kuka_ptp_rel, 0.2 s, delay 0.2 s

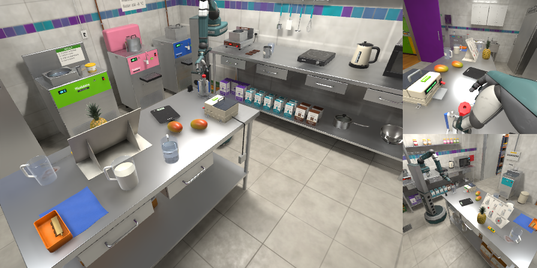R joints 79 57 111 -38 50, 206 -570 1116, 52 -27 -81, -46 -89 0, 47, tips 16 5 124, 15 89 126, 7 44 74. Torso joints 980. Base. Camera 1023 -2218 1823, -38 71 -59, 90 43 -5

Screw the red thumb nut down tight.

PTP_REL {A1 0.21, A2 -5.06, A3 7.47, A4 -2.53, A5 0.63}
GRIP(47.1)
